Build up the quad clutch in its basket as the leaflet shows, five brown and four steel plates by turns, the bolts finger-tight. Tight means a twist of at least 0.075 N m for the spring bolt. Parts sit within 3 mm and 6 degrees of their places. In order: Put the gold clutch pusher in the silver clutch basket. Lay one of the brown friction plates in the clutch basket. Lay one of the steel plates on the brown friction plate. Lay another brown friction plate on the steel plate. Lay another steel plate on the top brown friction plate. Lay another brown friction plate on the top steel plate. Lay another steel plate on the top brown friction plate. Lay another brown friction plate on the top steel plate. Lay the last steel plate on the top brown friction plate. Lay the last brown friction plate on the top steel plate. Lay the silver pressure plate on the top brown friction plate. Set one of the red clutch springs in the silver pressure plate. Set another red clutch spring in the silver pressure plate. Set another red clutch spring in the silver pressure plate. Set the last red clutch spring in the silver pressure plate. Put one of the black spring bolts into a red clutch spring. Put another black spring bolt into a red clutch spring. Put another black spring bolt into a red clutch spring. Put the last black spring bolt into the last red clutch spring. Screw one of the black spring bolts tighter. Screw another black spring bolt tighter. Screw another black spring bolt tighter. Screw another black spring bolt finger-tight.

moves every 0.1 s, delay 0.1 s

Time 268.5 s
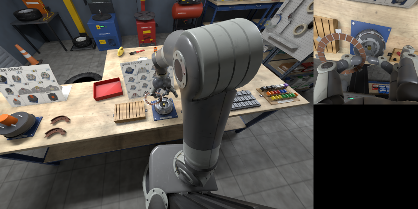C555 R512645372503600499597497526013t500479658i530606671m500514660r470600674e522525289

R536517501501506502500
R524519501501503501500
R513518501
R505511501
hold
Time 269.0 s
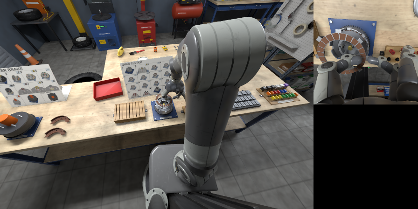C555 R529655372500600499598500517013t500479658i530606671m500514660r470600674e524526294

R500500499500501500500
hold
R500501500
R501505501501500499500
R502511500502500497500
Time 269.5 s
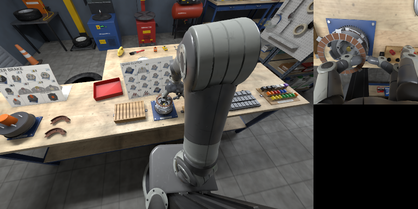C555 R529655372500600500599500516013t500479658i530606671m500514660r470600674e524526294

R501513500
R500512500
R500512500
R500512500
R500512500
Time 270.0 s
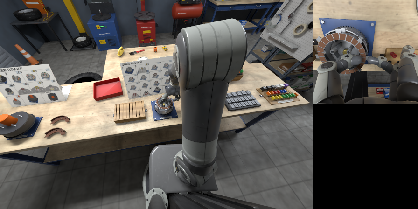C555 R530663373503600501599497516013t500479658i530606671m500514660r470600674e522528298

R500510500
R501506500
hold
R500500500
hold
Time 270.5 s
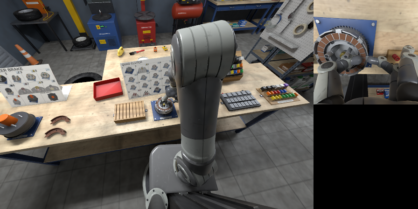C555 R530666373503600501599497516013t500479658i530606671m500514660r470600674e521529300

Rt500502499i500504497m500495497
Rt500501500i500502499m500498499
Rt500499500i500501500m500501500
Rt500498500m500502500
Rt500496499m500504500
Rt500495500i500499501m500505500
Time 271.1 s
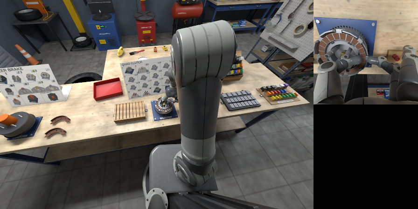C555 R530666373503600501599497516014t500478658i530606671m500515660r470600674e521529300

Rt500494500i500508494m500508500r500511493
Rt500498500i500512491m500506500r500516490
Rt500501500i500514489r500516489
Ri500511491r500514490
Rt500501500i500507494r500510492
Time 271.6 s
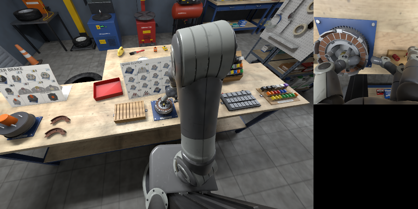C555 R530666373503600501599497516027t500473658i530617663m500523660r470614665e521529300

hold
Ri500502498
Rr500504497
Ri500501499
R500499500r500503497
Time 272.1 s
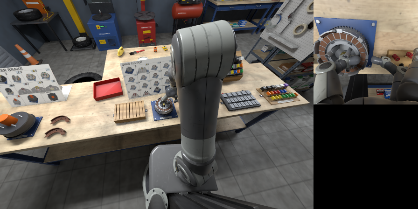C555 R530666373503600501599497516026t500474658i530624657m500524660r470622660e521529300

R500490500
R500479500
R501466501
R503458503500498500500t500497500m500503500
R511463512499493500500t500495500m500505500
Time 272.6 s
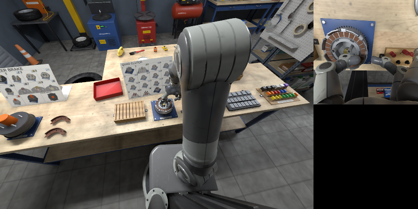C555 R530657373503600502599497516026t500474658i530624657m500524660r470625657e524526295

R519474521499487500500
R524488528499484500500
R526498529499483500500e495510527
R526502529499483500500
R525502529500483500500
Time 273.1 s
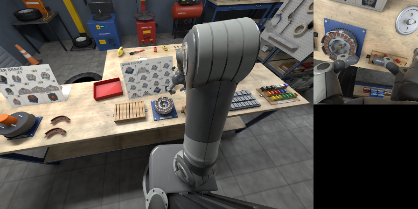C555 R540646384502600501592498539036t500470658i530624657m500528660r470625657e526527298

R526503528500483500500
R526504528500483501500
R526507529500483501500
R527510530500483500500
R528515530500483500500
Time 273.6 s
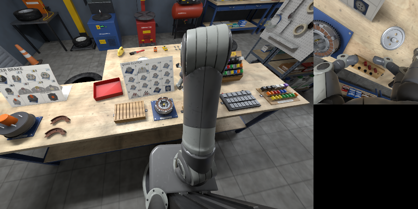C555 R554648400501600500574500567036t500469658i530624657m500529660r470625657e529535315

R528521531501483500500
R527527530501485500500
R526531528501486500500
R524533526501487500500
R521532524501489500500
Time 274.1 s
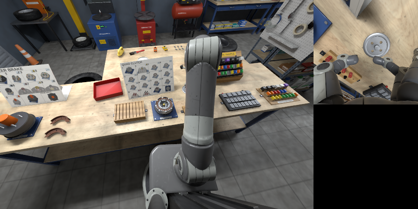C555 R569660416500600499550501587036t500469658i530624657m500529660r470625657e538549333

R514526516501493500500
R506520507501497500500
R501511502
hold
hold
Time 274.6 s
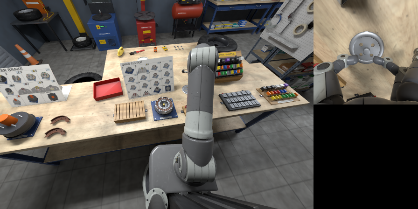C555 R576673424500600499539501592036t500469658i530624657m500529660r470625657e543560342

hold
hold
R500508501
R500516502500499500500
R500518502
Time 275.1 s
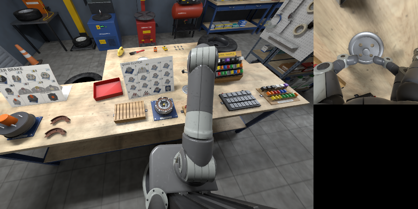C555 R576674424500600500539500592036t500469658i530624657m500529660r470625657e543560343

R500516501
R500514500
R500511500
R500506500
hold
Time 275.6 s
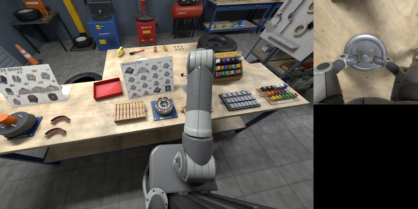C555 R575683424500600499539500592036t500469658i530624657m500529660r470625657e544564345

R500500500
Rt500506500m500496500
Rt500507500m500495500
Rm500495500
Rm500495500
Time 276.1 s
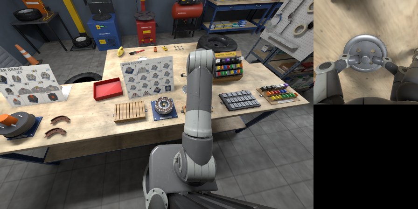C555 R575683424500600500539500592026t500475658i530624657m500524660r470625657e544565345

Rt500502500m500495500
Rt500497500m500495500
Rm500495500
Rt500500499m500499499
Rt500503499i500497503m500497498r500497503
Rt500505498i500494505m500494496r500493506
